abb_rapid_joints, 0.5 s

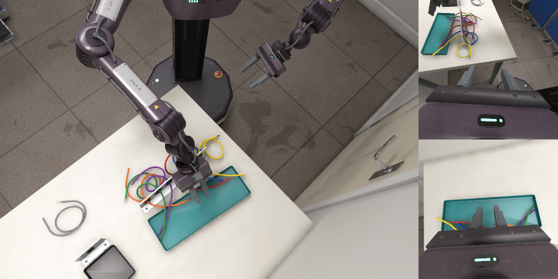R joints 93 27 -108 69 -37 -7 -72, 741 -98 124, 61 25 -75, 42 -91 3, 25. L joints 83 92 -91 141 -36 14 -110, 368 125 188, 25 -75 -61, -95 -31 0, 60. Torso joints 697. Camera 894 -195 1136, -31 14 -94, 17 98 9
T_ROB_R: MoveAbsJ [93.1,26.6,-107.6,68.7,-37.1,-6.8,-72.1], vmax, fine, tool0;
T_ROB_R: g_MoveTo 25.5;
T_ROB_L: MoveAbsJ [83.0,92.5,-91.4,141.0,-35.9,14.0,-110.1], vmax, fine, tool0;
T_ROB_L: g_MoveTo 59.7;
Set_torso [696.8];

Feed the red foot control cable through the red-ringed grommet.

T_ROB_R: MoveAbsJ [102.6,45.2,-106.4,93.9,-47.4,-8.0,-66.8], vmax, fine, tool0;
T_ROB_R: g_MoveTo 53.5;
T_ROB_L: MoveAbsJ [82.8,92.3,-91.6,140.8,-35.7,13.8,-110.4], vmax, fine, tool0;
Set_torso [698.4];
